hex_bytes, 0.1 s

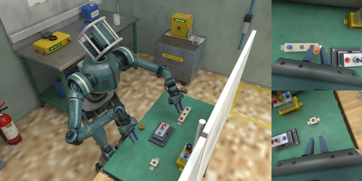R -31 1012 808, 39 87 -30, -61 0 -79, 18. L 275 1057 1086, 36 87 -35, -70 -1 -72, 24. Base. Camera 2007, -2 63 78, 100 3 0

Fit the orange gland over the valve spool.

800800800800800800D4E8409207B37BC7FF87BFF4800800800
